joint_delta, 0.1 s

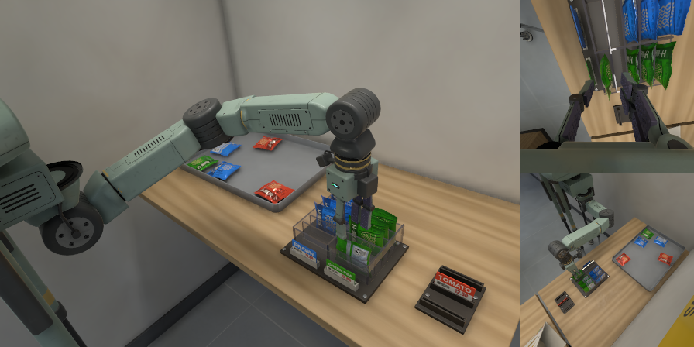R joints 7 105 82 78 78 101 -166, 625 -423 966, 3 1 -100, 98 -19 3, 44. Torso joints 618. Base. Camera 157 -702 1438, 56 64 -53, 70 -71 -12

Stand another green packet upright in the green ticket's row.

R498560591490405429438500
